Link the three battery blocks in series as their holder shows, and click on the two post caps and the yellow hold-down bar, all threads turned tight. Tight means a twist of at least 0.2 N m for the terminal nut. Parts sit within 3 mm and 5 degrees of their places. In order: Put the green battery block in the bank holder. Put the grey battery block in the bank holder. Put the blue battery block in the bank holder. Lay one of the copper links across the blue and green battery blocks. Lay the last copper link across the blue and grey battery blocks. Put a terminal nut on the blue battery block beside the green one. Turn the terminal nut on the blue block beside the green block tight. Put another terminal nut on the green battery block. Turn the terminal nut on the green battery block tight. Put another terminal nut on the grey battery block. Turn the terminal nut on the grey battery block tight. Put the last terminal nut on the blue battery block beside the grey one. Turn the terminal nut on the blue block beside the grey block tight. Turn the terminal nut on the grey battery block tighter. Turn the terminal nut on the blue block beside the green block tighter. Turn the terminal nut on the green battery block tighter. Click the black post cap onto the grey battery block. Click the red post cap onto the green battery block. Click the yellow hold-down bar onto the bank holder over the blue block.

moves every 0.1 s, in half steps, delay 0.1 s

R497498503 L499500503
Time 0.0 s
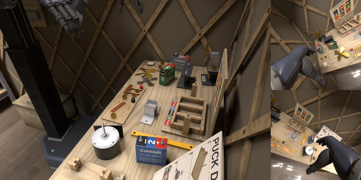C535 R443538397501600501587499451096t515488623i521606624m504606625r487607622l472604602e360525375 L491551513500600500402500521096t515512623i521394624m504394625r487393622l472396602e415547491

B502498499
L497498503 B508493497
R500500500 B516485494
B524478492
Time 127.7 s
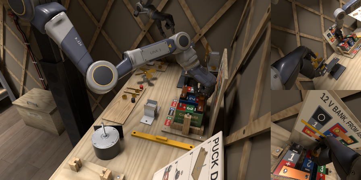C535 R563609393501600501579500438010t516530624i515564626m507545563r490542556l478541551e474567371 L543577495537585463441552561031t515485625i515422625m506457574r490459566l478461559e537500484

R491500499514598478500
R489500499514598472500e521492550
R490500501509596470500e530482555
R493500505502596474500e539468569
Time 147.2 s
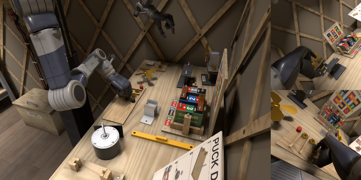C535 R480636434500600500593500463016t515525624i515569625m506543574r490540566l479539559e441583367 L543577495537585463441552561031t515485625i515422625m506457574r490459566l478461559e537500484

Ri500496500
Rt500503500i500496500
Rt500504500i500496500
Ri500501500
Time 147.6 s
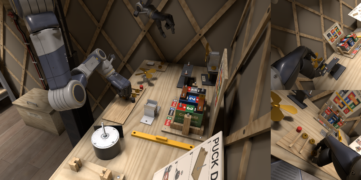C535 R480636434500600500593500463011t515528624i515566625m506543574r490540566l479539559e441583367 L543577495537585463441552561031t515485625i515422625m506457574r490459566l478461559e537500484

Rt501504499i501496499
Rt501512497i502487496m500500497r500500498l500500498
Rt502519494i503478493r500500497
Rt502520493i503478492m500500497r500500497l501500497
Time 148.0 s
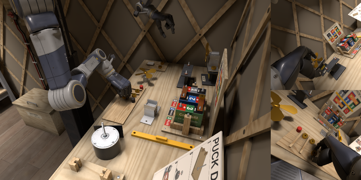C535 R480636434500600500593500463009t515530624i515564625m507543572r490540564l479539558e441583367 L543577495537585463441552561031t515485625i515422625m506457574r490459566l478461559e537500484

Rt502522492m500500497r500500497
Rm500500497r500500497l501501498
Rm500500497r500500497l500500498
Rm500500497r500500497l500500498
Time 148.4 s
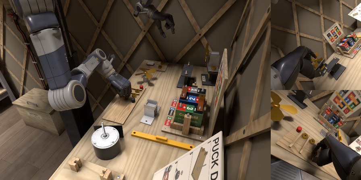C535 R480636434500600500593500463008t515530624i515563625m507544569r490540561l479540555e441583367 L543577495537585463441552561031t515485625i515422625m506457574r490459566l478461559e537500484

hold
R498486501m500500497r500501497l500501498
R498466501
R497438499m500500497l500501498
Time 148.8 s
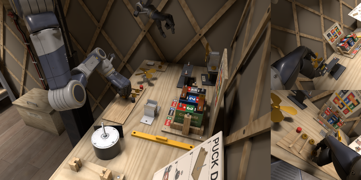C535 R480633435500600500593500463008t515530624i515563625m507544565r490541558l479540553e441583367 L543577495537585463441552561031t515485625i515422625m506457574r490459566l478461559e537500484

R497410499
R504396494m500501498r499501499l500501499
R518394485e476514529
R540412469
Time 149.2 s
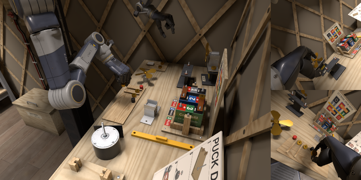C535 R482611433500600501593500463009t515530624i515563625m507544563r490541556l478541551e438585371 L543577495537585463441552561031t515485625i515422625m506457574r490459566l478461559e537500484

R565444450499502498500r500502499
R584472437499502498500
R591490433
R590498431500502500500
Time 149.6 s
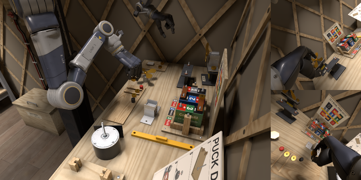C535 R499603420500600500593500463009t515530624i515563625m507545563r490543556l478542551e438584368 L543577495537585463441552561031t515485625i515422625m506457574r490459566l478461559e537500484

R589498433
R590498435501502497500e528480469
R590498435e534476465
R589498433499502498500e538474468
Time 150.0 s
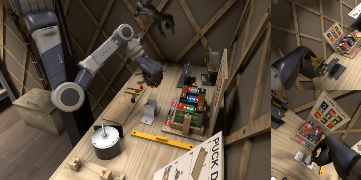C535 R520603406500600501592500461009t515530624i515563625m507545563r490543556l478542551e444580362 L543577495537585463441552561031t515485625i515422625m506457574r490459566l478461559e537500484

R589500433499502498500e541472471
R589500433e541468473
R589498433e542466475
R588498436499502498500e546464480
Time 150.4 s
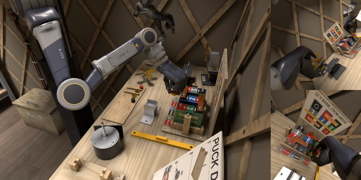C535 R540603390500600501592500461009t515530624i515563625m507545563r490543556l478542551e454573356 L543577495537585463441552561031t515485625i515422625m506457574r490459566l478461559e537500484

R586498436e545464484
R573502447501502497500e537470489
R547512465
R523514480
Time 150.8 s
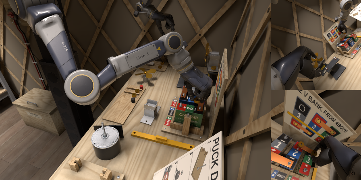C535 R556604379501600501591500459009t515530624i515563625m507545563r490543556l478542551e462567353 L543577495537585463441552561031t515485625i515422625m506457574r490459566l478461559e537500484

hold
hold
hold
hold
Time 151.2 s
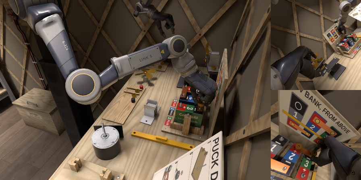C535 R557605378501600501591499459009t515530624i515563625m507545563r490543556l478542551e462567353 L542577495537585463441552561031t515485625i515422625m506457574r490459566l478461559e537500484

hold
R498504501
R498510501497502499500
R496512501
R496510501500500500500t501521492i504479492
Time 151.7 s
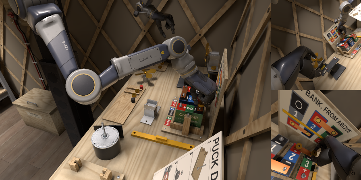C535 R557607378502600500591499459009t515530624i515563625m507545563r490543556l478542551e461568354 L543577495537585463441552561031t515485625i515422625m506457574r490459566l478461559e537500484

hold
hold
hold
R497502499
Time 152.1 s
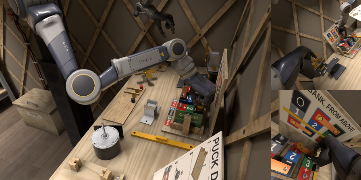C535 R557608378501600500591499459009t514530623i517563625m507545563r490543556l478542551e461568354 L543577495537585463441552561031t515485625i515422625m506457574r490459566l478461559e537500484

R498504501
R498504501500506500500
R498500501500516500500
R498500501500538500500
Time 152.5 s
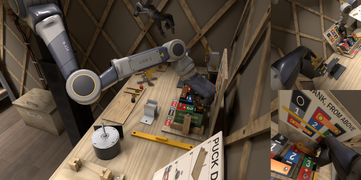C535 R557609378501600500590499456009t513530623i517563625m507545563r490543556l478542551e462568355 L542577495537585463441552561031t515485625i515422625m506457574r490459566l478461559e537500484

R497500499501560497500t504521493e536494532
R496500499507576491500
R493500498513588483500
R491502499514592474500t506522493
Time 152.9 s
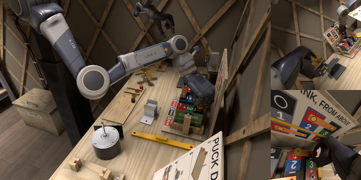C535 R557609378507600503558498419009t513530623i517563625m507545563r490543556l478542551e468569364 L543577495537585463441552561031t515485625i515422625m506457574r490459566l478461559e537500484

R490502501511592471500e526500546
R491502503505592473500e538488550
R493502505500592477500e549478561
R498502505497580486500
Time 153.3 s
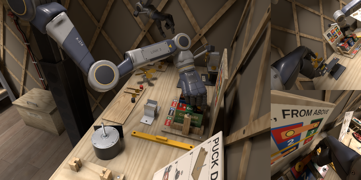C535 R556609379528596496491499400009t515530624i517563625m507545563r490543556l478542551e476567375 L542577495537585463441552561031t515485625i515422625m506457574r490459566l478461559e537500484

R499500504499562496500
R499500503502534499500
hold
hold
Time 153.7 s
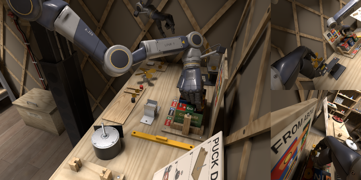C535 R556609379528595484454499411008t515531624i517564625m507545563r490543556l478542551e482562383 L543577495537585463441552561031t515485625i515422625m506457574r490459566l478461559e537500484

R497500499500500500500
hold
hold
R497500499500496500500t503516495i501484495
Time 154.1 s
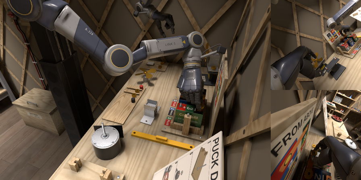C535 R556609379528595484454499411009t515531624i517564625m507545563r490543556l478542551e483562383 L543577495537585463441552561031t515485625i515422625m506457574r490459566l478461559e537500484

R497500499500490500500t501505499i500494499
R496500495500466500500t500499500i501501500
R497500492501436502500t499498500i501502500
R500500494501414515500t499498500e447530434
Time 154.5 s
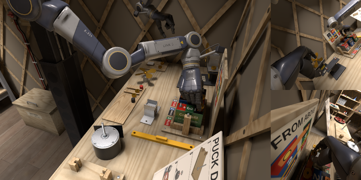C535 R556609379530595490472498404011t516529624i516566625m507545563r490543556l478542551e476567376 L543577495536585463441552561031t515485625i515422625m506457574r490459566l478461559e537500484

R501498496496402527500
R503496497485398531500
R504496501476398529500e474496448
R501498502477398519500i500499500
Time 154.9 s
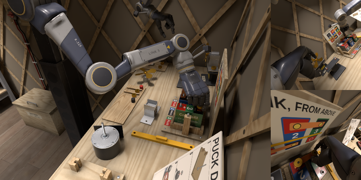C535 R557609379513599500545494411013t515527624i517567625m507545563r490543556l478542551e468569364 L543577495537585463441552561031t515485625i515422625m506457574r490459566l478461559e537500484

R498498501484398510500t500499500m500500501e449502437
R496500501482398508500m500499503r500499502l500499501
R496498501472398510500e474476443
R497498503462400511500t500499500l500500501
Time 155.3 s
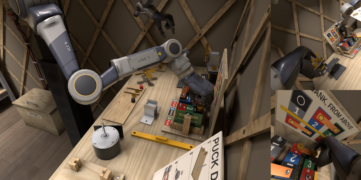C535 R557609379506599490595491470013t515527624i517567625m507544565r490542557l478541552e459567351 L543577495537585463441552561031t515485625i515422625m506457574r490459566l478461559e537500484

R498500505456402509500r500500501l500500501
R495500504470408506500e501448449
R494500500487416506500i499500500l501500501
R494498496496424506500m500500501r500500501l501500501
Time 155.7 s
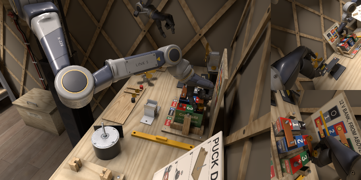C535 R557609379514595472591499542014t515526624i517566625m507544566r490542558l478541553e459556340 L543577495537585463441552561031t515485625i515422625m506457574r490459566l478461559e537500484

R495498493499430503500i500501500m500500502r500499502
R497498492503434501500i500501500m500500503r500500502l500500502
R498498494503436501500r500499502
R497498499500434500500l500499501
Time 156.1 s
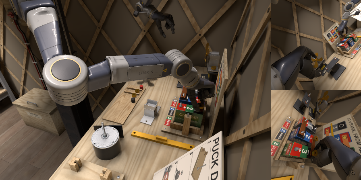C535 R557609378525595482557501582015t515526624i516568626m507543568r490542560l478541554e460550337 L543577495537585463441552561031t515485625i515422625m506457574r490459566l478461559e537500484

R496496499500440500500
R496496501502466499500i500499499
Rm500500502r500500502l501500502
R496500501500498500500t500499500i499500500m499500504
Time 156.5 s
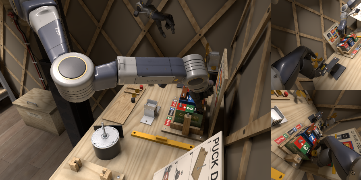C535 R557609379530595492527500596014t515526624i516567625m507544569r490541561l478540555e463551339 L543577495537585463441552561031t515485625i515422625m506457574r490459566l478461559e537500484

Rm499500504r500499503l500500502
Ri499501500r500500502l500500502
Rt500504500i500496500m500500502r500500503l500499503
R497498499
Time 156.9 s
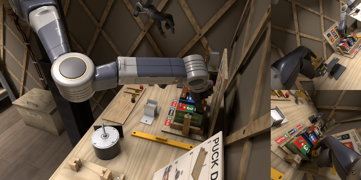C535 R557609379530595492526500597014t515526624i515568625m506543573r490540565l478539559e463551339 L543577495537585463441552561031t515485625i515422625m506457574r490459566l478461559e537500484

R497498499500502500500i500496500
R497498499500504500500t500503500i499500500
R498498501500506500500i500496499l500500499
R498498501499512498500t500506499i501491498m500500498r500500498l501501498
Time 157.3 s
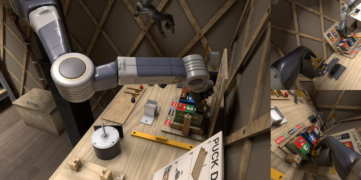C535 R557609379529595491529500596010t515529624i515566625m506543574r490540566l478539560e463551339 L543577495537585463441552561031t515485625i515422625m506457574r490459566l478461559e537500484

R498498501499524498500t501511497i502486496m500500497r500500497l501500497e490494491
R498500501500546500500m500500497l501501497
R499500503500564500500t502512496i502487496m500500497r500500497e480518498
R499498504500570500500m500500497r500500497l500500498e479546518
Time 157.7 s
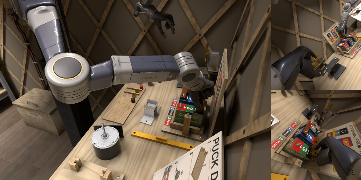C535 R557609379525595481558501582009t515530624i515564625m506543570r490540563l479540556e459552337 L543577495537585463441552561031t515485625i515422625m506457574r490459566l478461559e537500484

R499498503500572500500m500500497r500500497l500500498
R501498502502576499500t502512497m500500497r500500497l500500498
R503498501504584501500
R502496499511592502500m500500497r500501497l500501498
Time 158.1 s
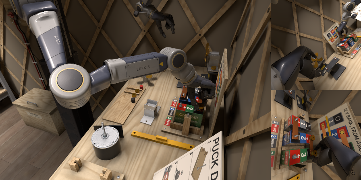C535 R557609379511596473593500536009t515530624i515564625m506543567r490540559l479540554e459561344 L543577495537585463441552561031t515485625i515422625m506457574r490459566l478461559e537500484

R501496496528598503500
R499498492542600498500e515526543
R497498492536602494500m500501498r499501498l500501498e519518542
R496498495523602492500e530512549
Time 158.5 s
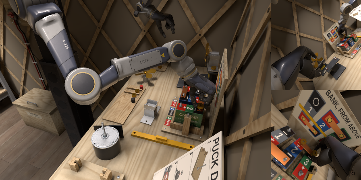C535 R557609379499600496593500462009t515530624i515564625m506544564r490541557l478541552e463567354 L543577495537585463441552561031t515485625i515422625m506457574r490459566l478461559e538500484

R495498498515602488500
R493498498514602485500
R491498499513600476500e532502548
R492500501510600469500e529498547
